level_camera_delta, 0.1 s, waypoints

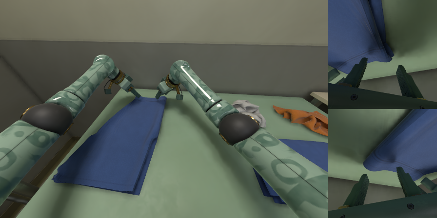R -11 338 527, -38 82 42, -73 1 -68, 56. L -164 338 547, 43 84 32, -59 0 81, 59. Base. Head 0 40. Camera 1190, 0 64 76, 100 0 0

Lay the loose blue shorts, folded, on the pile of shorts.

R506506498500501500505 L506506502500499500503 B500500500 E497500
